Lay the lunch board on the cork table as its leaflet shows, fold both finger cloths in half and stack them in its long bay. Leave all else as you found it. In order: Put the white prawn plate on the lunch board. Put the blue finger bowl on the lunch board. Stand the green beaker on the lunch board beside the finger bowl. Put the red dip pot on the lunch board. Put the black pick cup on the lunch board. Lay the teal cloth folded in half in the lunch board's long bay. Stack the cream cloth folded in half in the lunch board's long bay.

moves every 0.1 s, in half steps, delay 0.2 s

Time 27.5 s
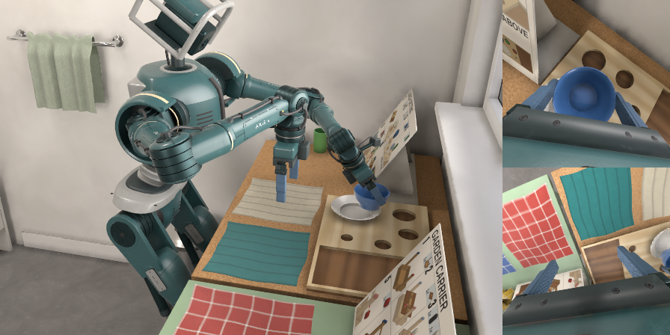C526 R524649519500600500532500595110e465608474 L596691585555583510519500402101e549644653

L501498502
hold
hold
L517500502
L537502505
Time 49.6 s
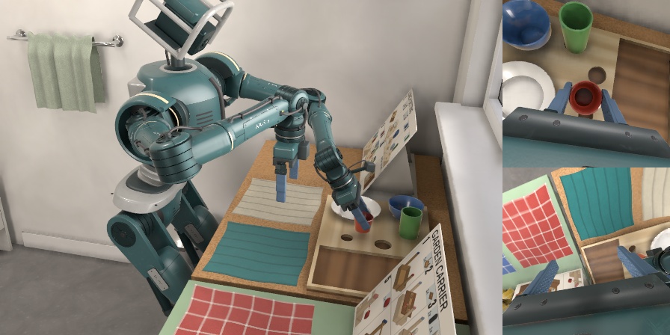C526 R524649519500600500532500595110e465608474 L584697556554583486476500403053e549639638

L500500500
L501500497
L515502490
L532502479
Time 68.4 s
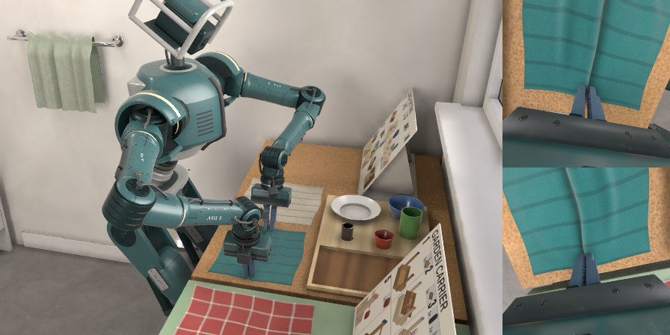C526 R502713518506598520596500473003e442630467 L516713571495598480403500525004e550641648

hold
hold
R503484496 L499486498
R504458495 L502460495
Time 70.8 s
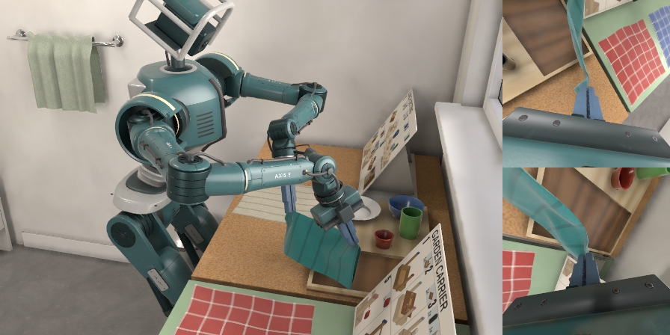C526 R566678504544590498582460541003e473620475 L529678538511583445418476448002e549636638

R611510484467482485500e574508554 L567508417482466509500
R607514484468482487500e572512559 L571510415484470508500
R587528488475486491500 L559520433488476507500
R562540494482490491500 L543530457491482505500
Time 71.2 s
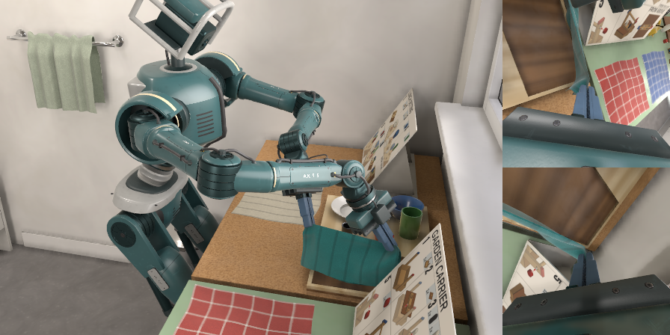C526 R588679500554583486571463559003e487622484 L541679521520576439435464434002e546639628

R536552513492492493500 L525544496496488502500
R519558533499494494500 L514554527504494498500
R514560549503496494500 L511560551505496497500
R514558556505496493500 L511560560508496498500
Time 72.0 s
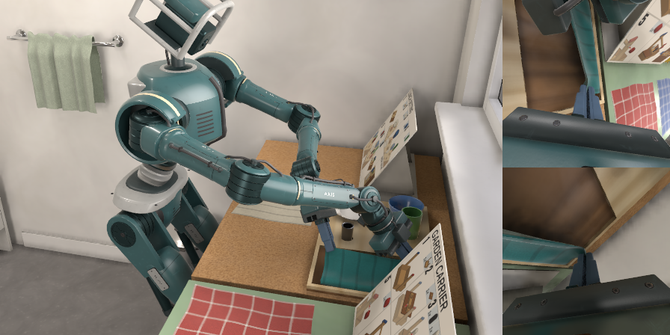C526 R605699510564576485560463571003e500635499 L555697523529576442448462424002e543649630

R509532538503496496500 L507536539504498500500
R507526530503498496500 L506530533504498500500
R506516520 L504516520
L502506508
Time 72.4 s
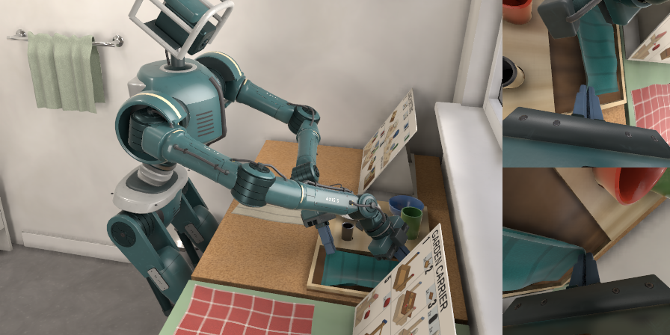C526 R607706519566575489557461572003e503640505 L557706533531578446450465421002e544653636

hold
hold
R499502498501500502522 L499500498500500500523
hold
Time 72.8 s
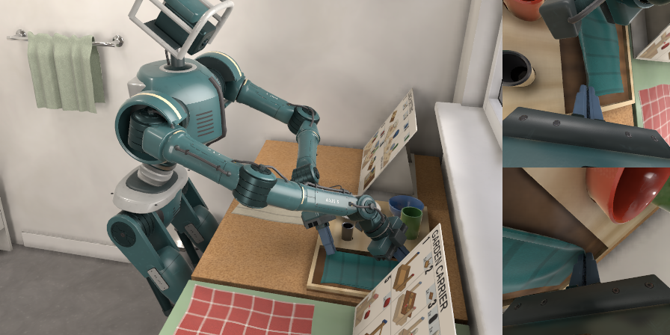C526 R608708521567574489557460572003e504641506 L557708535532578447450466420002e544654638

L500500500
R500504500
hold
hold
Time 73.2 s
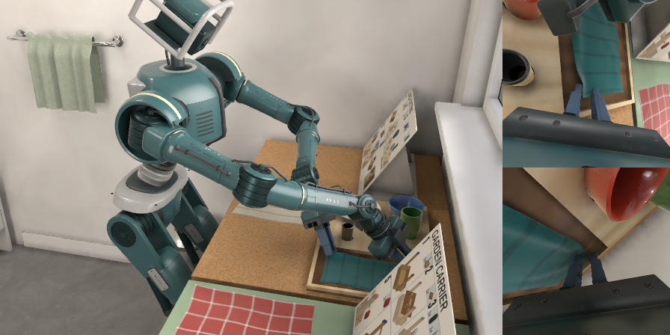C526 R608707521566574490556459572021e504641506 L557708535532578447450466420023e544654638

R497506499 L500498500
R496490500 L499482503
R490470503501500502518 L495462507501502502517e512474510
R473444505506504503500 L479442520503508501500e518462522
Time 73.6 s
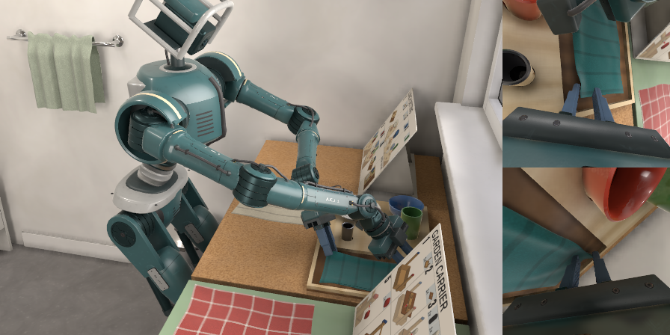C526 R608707522566574489556460572024e504641506 L557708535532578447450466420025e544654638

R450430504514508509500 L463434533506516499500e519458528
R424438497523512513500e456452430 L447442541510524497500e518460534
R409452494526514516500e444460428 L436454545511530499500e516460535
R401462496528516519500e443470435 L433464553513534500500
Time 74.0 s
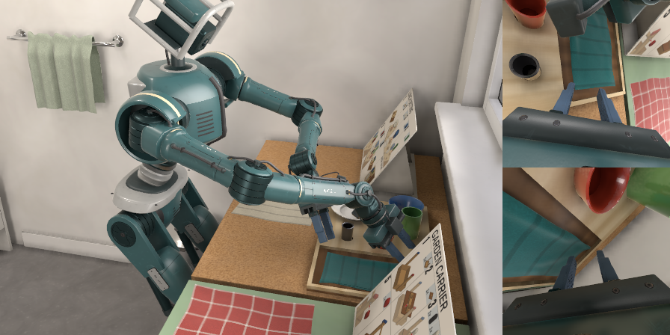C526 R602698522564576491560458568042e501635499 L553697539529579446446467422042e547647642

R401466505528518519500e443476444 L438468562513536500500
R405474521526520520500e453484459 L450478572512536498500
R410484536524522519500e464490471 L459486581514536497500
R414494552522522520500e481494485 L471494590514538497500
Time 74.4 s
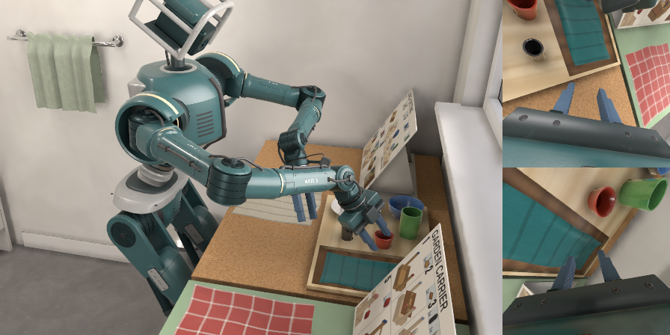C526 R583689522554584500571454552042e489628486 L540689550518583448429474434042e550640650

R417502562518524522500e492494493 L479504597513538495500
R422508575516524521500e507500505 L488510606513536495500
R426514582514524522500e518502513 L493514610513534495500
R429518587514524522500 L498516612513534495500
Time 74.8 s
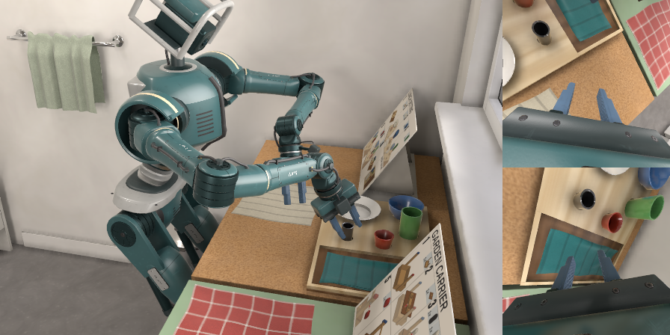C526 R565687532543590506584457533042e484626482 L533687568508588452414482453042e550634666

R432518586513524520500 L500520611513534495500
R433518587513524520500 L501520610513534495500
R431518588513524520500 L502518612511534494500
R431518588511524521500e535518536 L501518613511534494500
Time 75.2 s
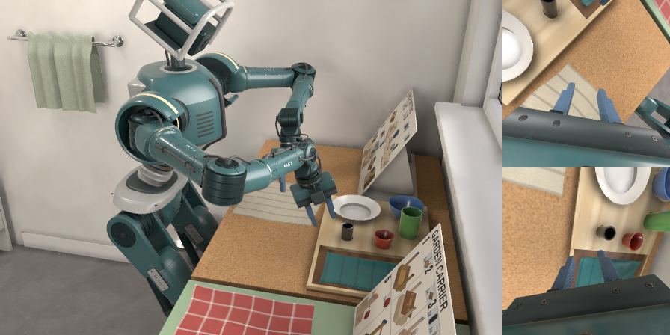C526 R551690550531595508594468513042e488628485 L533690591501591459404490474042e544631686

R436516584510522519500e537512539 L500518606512534493500
R448514568510518515500e528516535 L500514586512528496500
R461510550508514511500e517522523 L501510563508520498500
R469506544506510508500e502576526 L502508551505516497500
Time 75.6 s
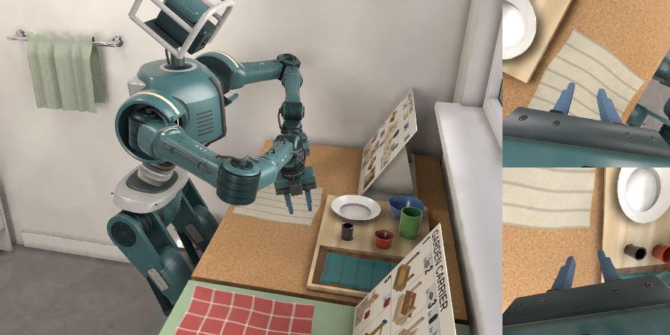C526 R537694568520597512598481495042e496631493 L533694614497594467400496497042e532628705

R470508541505510509500e485636533 L500510552505514497500
R469508544505512509500e468670555 L501508558507516496500
R465510550507516510500e457668581 L502510564508520498500
R459510555508518511500e448654600 L502512572508522498500
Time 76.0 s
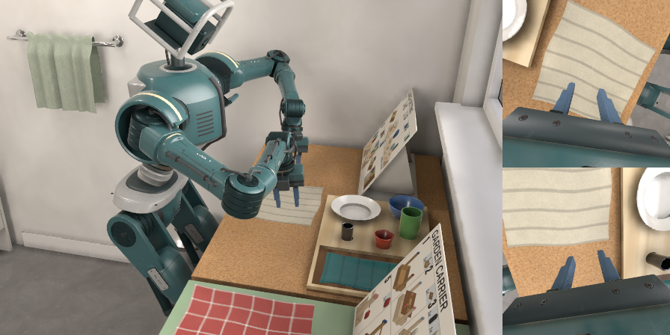C526 R529696578514598515598489486042e497647499 L533696626495596472401498510042e524627713

R463510546506516511500e452614593 L502512564507518496500
R470508538505512509500e461576577 L501508549505516497500
R483504523e477540546 L500504530504510498500
R494502510
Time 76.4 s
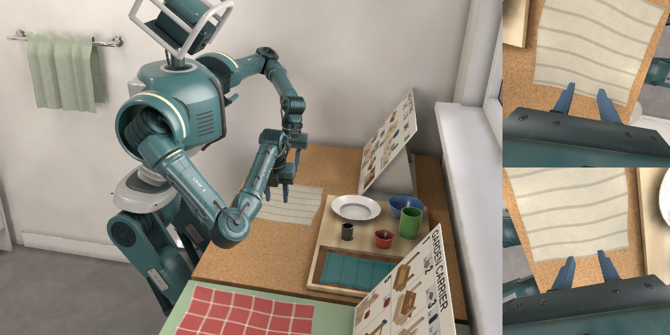C526 R521698588507598519597498475042e488677517 L534698640494597478403499524042e514626720

hold
hold
R500514496 L503514496
R498530492500502500500 L503530494
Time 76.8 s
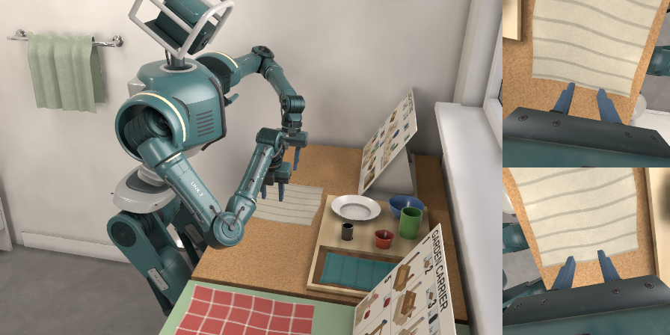C526 R519699592506598520596500472042e485682523 L533699643494598480404500528042e511626722

R496546488 L504546491502500499500
R494552489500502500500 L505552493
R495548491 L503546494
R498540496 L501538497
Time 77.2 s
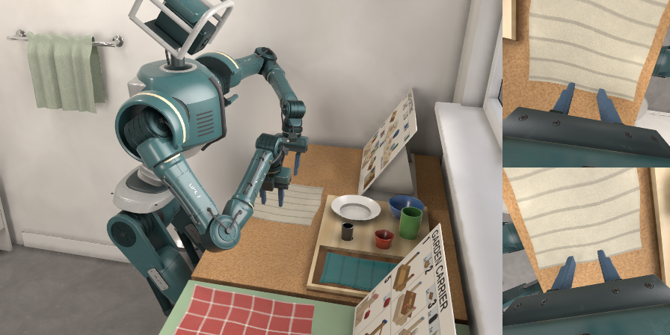C526 R519704590506598520596500471042e481684521 L534704642494598480404500528042e514627720

R499530498 L500528500
R500522500 L500522500
R500510500 L500512500
hold
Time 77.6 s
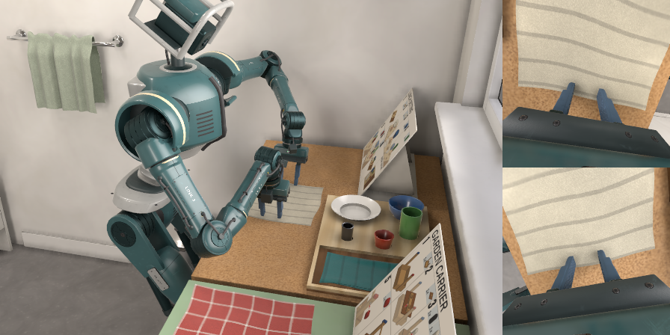C526 R518713589506598520596500471042e477686519 L535713641494598480404500528042e517630718

hold
R502504499500500500490 L500508500501500502490
R504504500500500500490 L502508499501500502490
R504504500500502500490 L500508500499500503490
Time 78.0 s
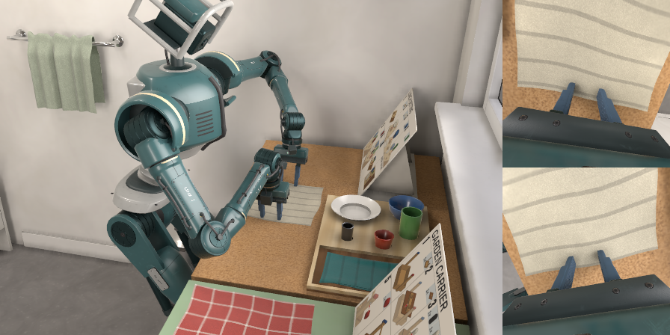C526 R518714589506598520596500471042e476686518 L535713641495598480404501528042e517630718

R502504499500502500490 L496508502499500503490
R500504500499500498490 L495508503499500503490
R502504499499500498490 L495508503502500504490
R502504499500500500490 L496508502502500504490
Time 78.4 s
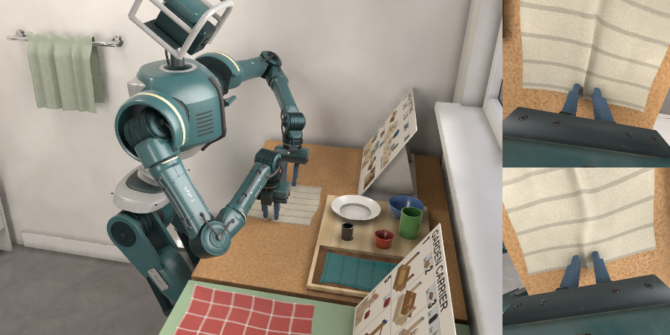C526 R518714589506598520595500470021e476686519 L535713641495598480404501528024e517630718

R502504499500500500493 L496508502501500502492
R502504499500500500494 L496508502501500502493
hold
hold
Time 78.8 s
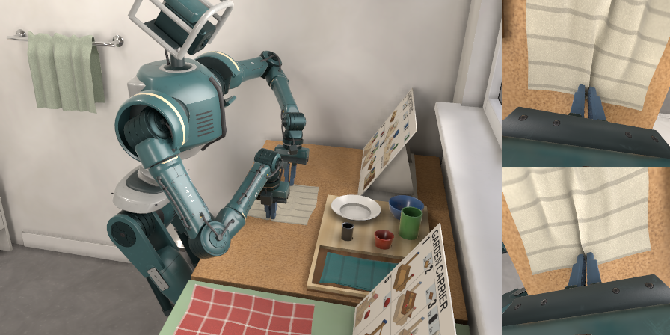C526 R518714589506598520596500471003e476686519 L535713641495598480404501528007e517630718

R503484496501498497500 L496488500
R504460495504498495500e512488489 L496464497
R506428494507494492500 L503428489500500500495
R507404492511492490500 L504406486
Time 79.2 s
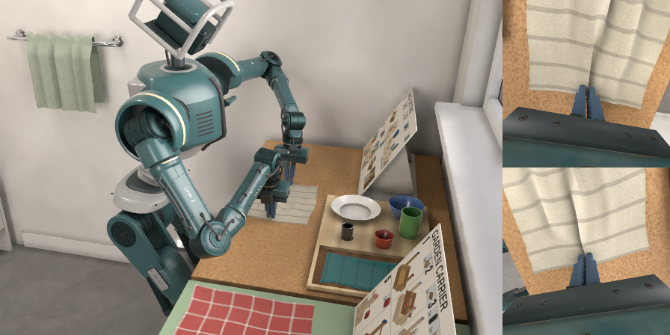C526 R518711589507598521596499471003e476686518 L535711641494598481404500528005e517630718

R510394485512490489500 L503396480498498501500
R513398473510490488500 L499400469496496502500e514474493
R518422445502488487500 L491422439495488503500e541478474
R527450418496484488500e503452428 L482448415493482504500e563484453
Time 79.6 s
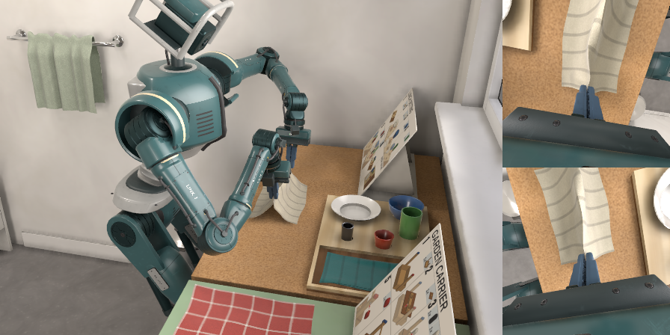C526 R520692586513595529597494476003e481682516 L535692638495598480404500527002e516626719

R532474397490484489500e489444406 L474472396491476505500e576492438
R533486392488484490500e474448412 L473484392488474504500e577494428
R532492393487484489500 L472490391487474505500e573498421
R533490392487484489500 L472490391487474505500e570500409
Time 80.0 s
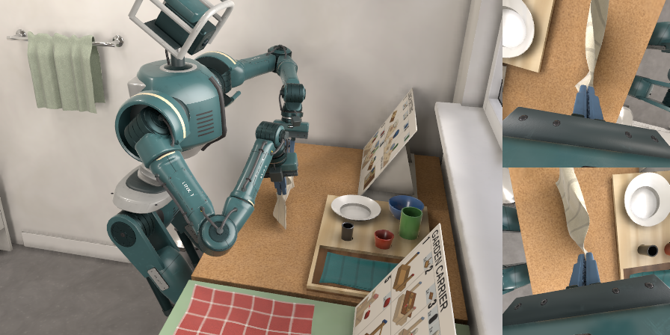C526 R525682569518595527598485487003e482672503 L531682620495596474401498514002e527623711

R537492390485484490500 L475492389487472505500e565504400
R542492394485484488500 L480492389487470505500e557506398
R550494401482484487500 L488492387485468506500e548508398
R559494406481482485500 L494494386485468506500e540510395
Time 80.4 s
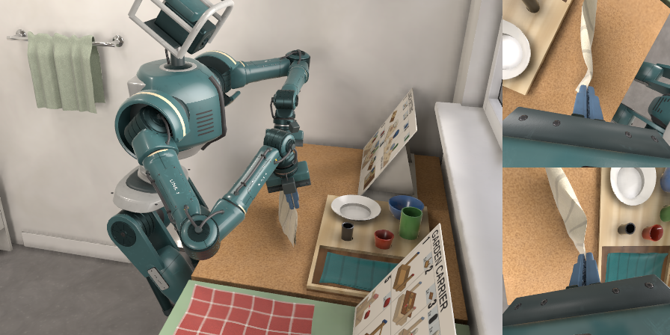C526 R533680546522595521597477500003e474664489 L526680597497594465400495495002e542622692

R569496412478482484500 L505496384485468506500
R575496420477482483500 L512496385483466507500
R582498428475480482500 L519496386484466508500
R586498432475480482500 L524498388484466508500
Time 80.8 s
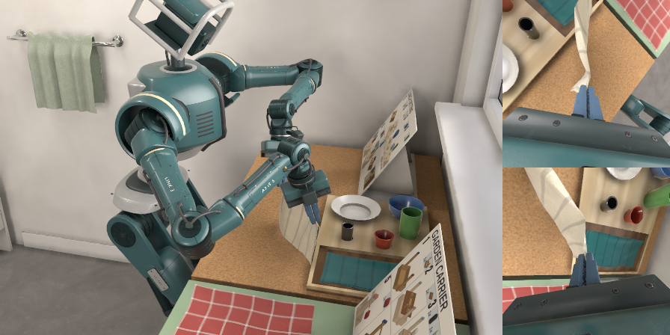C526 R545679527530595512593468516003e471659483 L525679573502590456404489474002e550624670

R588498435474480480500 L529500388483464507500
R589498437474482480500 L531500387481464508500e495522417
R591500441475482482500 L534498389481466508500
R595500445473480483500 L538500392483466507500
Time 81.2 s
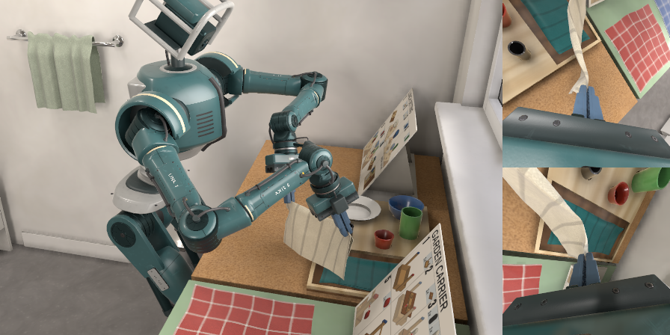C526 R563678512541591500585462536003e475655483 L529679549508584447414479453002e552630651

R598504455471480484500 L549502395484464508500
R601504465471482484500 L559502401484466508500
R605506476470482486500 L569502407482468509500
R602510487469484489500 L573508419484470508500
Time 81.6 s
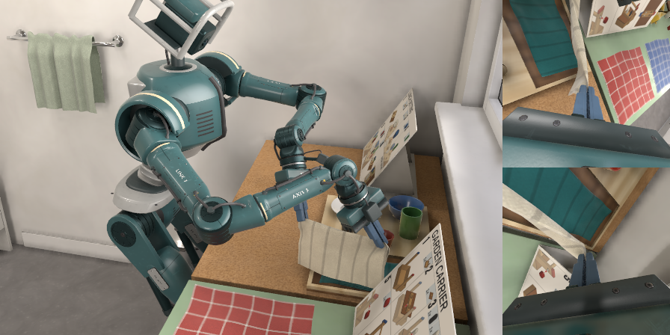C526 R582678501552585490575461554003e482652487 L537678527517579441430467437002e548634634

R580526496477488492500 L560520441489478506500
R552542504485490492500 L540534470495484503500
R529552521494492492500 L526548507500490500500e497518504
R519558540501494493500 L517556536504494498500
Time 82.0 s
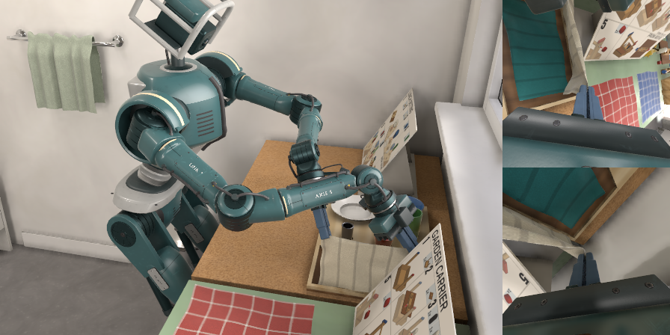C526 R600682498558579481566468568003e494650496 L550681512523574437444458429002e543639621

R515558553503496494500 L516560557505496497500
R515556558503496494500 L515560562508494498500
R513550554504494495500 L515554558508494498500
R513544550504494495500 L513548550508496498500
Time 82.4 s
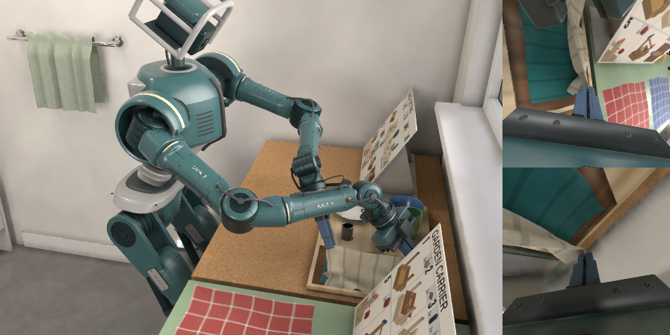C526 R604694506562576483562465570003e495655502 L553692519527575440447460425002e544643625

R510538545504496495500 L511542546506496499500
R509534543504496495500 L510540545506496499500
R508532537 L510534540
R509528529502498499500 L508528532504498500500
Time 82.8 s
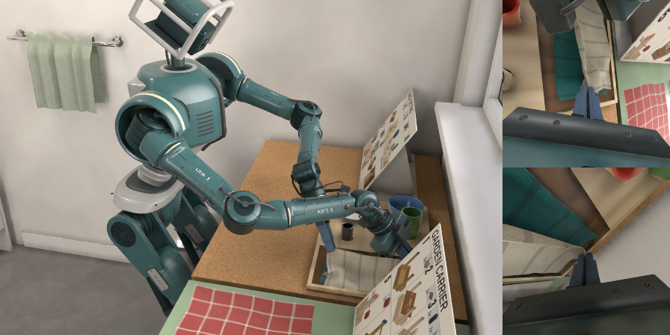C526 R607703516565575487558461572003e497660508 L556702529530578445449464422002e545648633

R506514520502498499500 L503516519
hold
R500500500
hold
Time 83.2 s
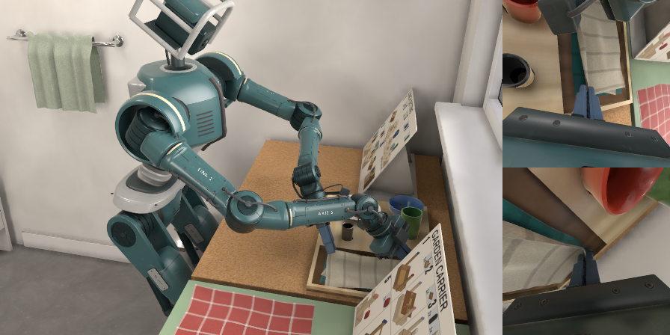C526 R608707521566574490557460572003e498662512 L557707535531579447450466420002e545650637

R500500500500500500522 L500500500500500500523
R500500500
hold
hold
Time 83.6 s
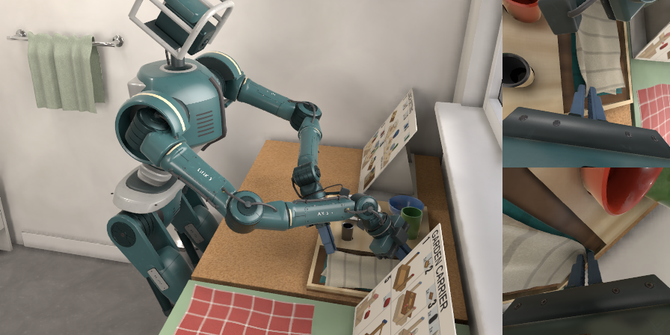C526 R608707521566574490557460572011e498662512 L557707535531579447450466420013e545650637

R500498500e502492495 L501498502
R499484503 L499484503e505484502
R494464506500500500540 L495464507502500499540
R480442508502500504540 L482444514504504498540
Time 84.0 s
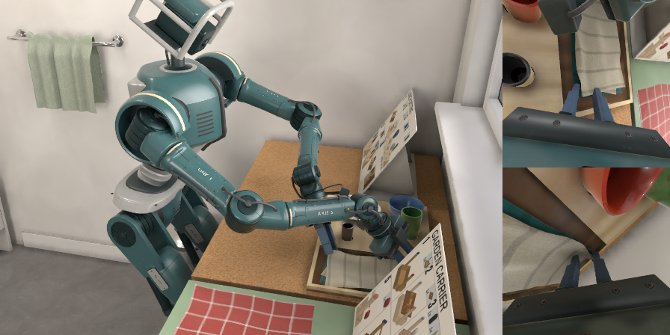C526 R608707521566574490557460572025e498661512 L557706535531579447450466420025e545650637

R463430506502502508540 L470432520505510497540
R444430505504504512540 L452432525512518496540
R426440501504504516537 L438440528516524496539
R417444496506504520500 L429444528518528495500e511444499
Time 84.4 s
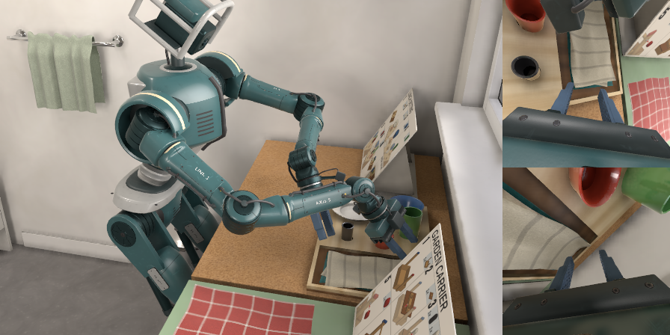C526 R603695523564577490558461571052e496659507 L553695538530580448446469422051e548644640

R415444497506504520500 L428446531518528495500
R418444498506504520500e479478461 L430448530520526494500
R425450499506504520500e483476468 L435452527518524495500
R443460499504504516500 L449462520514520497500
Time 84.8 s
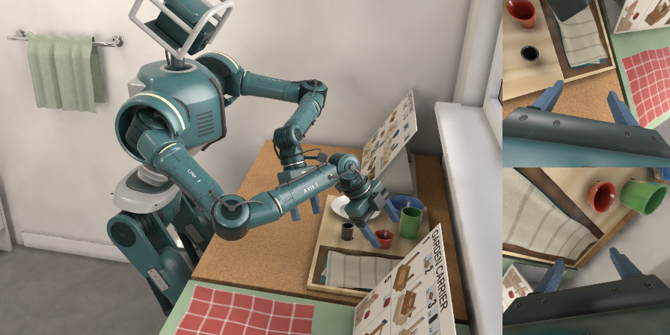C526 R586683523553584491565466568085e491657498 L538683545524585453431481430086e550633641

R459474499503504510500 L467474515509514500500
R479488500501502506500 L484488508504506500500
R493496499
hold
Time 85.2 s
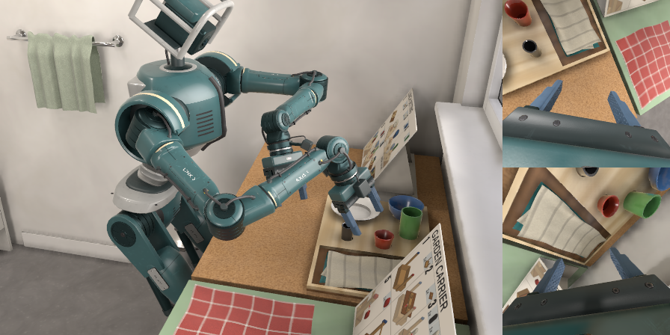C526 R575675523546589492569470565085e488653493 L529676549520588458422488438086e550626639

hold
R490514498505500504460 L498498510
R478532498507502510460 L499496523
R466550495509502518460 L498494535
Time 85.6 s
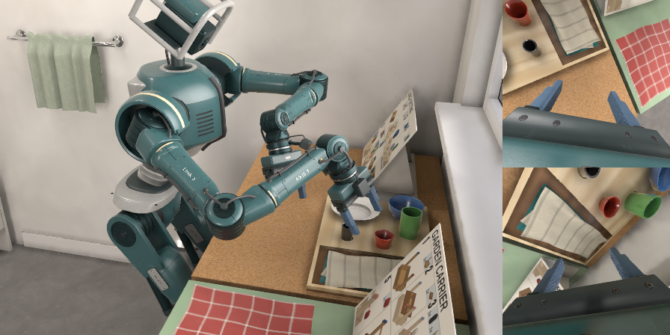C526 R575675523545589493570471565084e488653492 L529676549520588458422488438086e550625639

R460560496511502521460 L497492542
R456566494514502522460 L496492545
R456566494515502524460 L497492542
R456566494513502525460 L498494535
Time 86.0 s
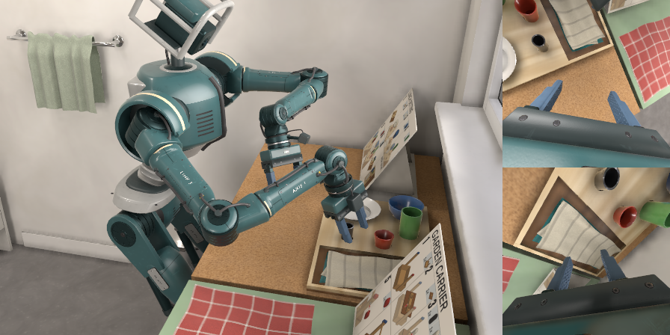C526 R567686522533594499574475562048e485656491 L528674556520588458422488438086e551625645

R459562495512502523465 L499496528
R466556495509502518500 L499498516
R478548498506502511500
R490540498503502505500
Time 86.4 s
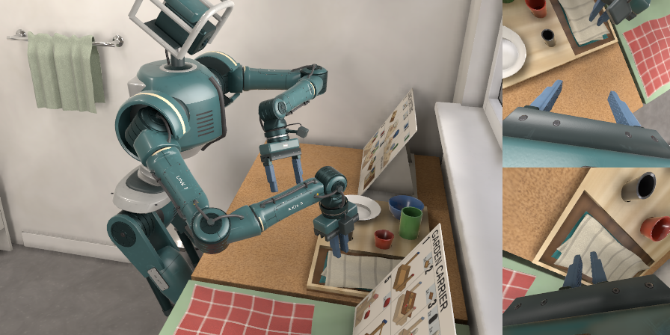C526 R558699521517598508579481559012e480661491 L528673563520588458422488438086e552624652

R497532499
R500524500
R500520500
R501516502e496500497
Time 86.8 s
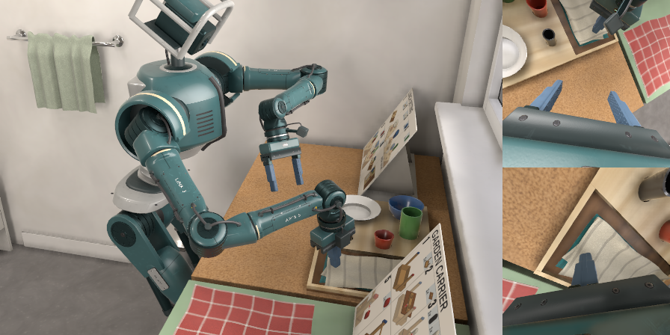C526 R556707521514599510580483558000e478664491 L528673563520588458422488438086e552624653

R501514502
R500508500
hold
hold
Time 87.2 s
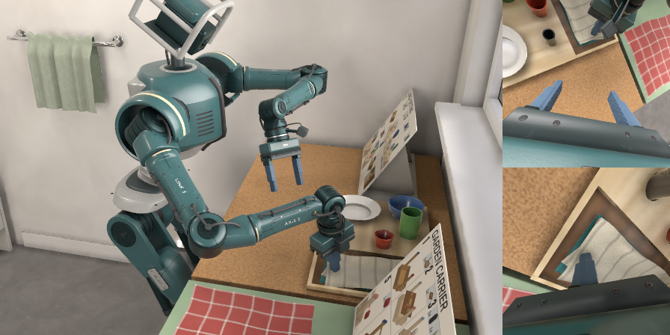C526 R557710521514599510580483558000e477665492 L528673563520588458422488438086e552624653

hold
R500502504
R501502511
R501500515
R501500515
R503500514
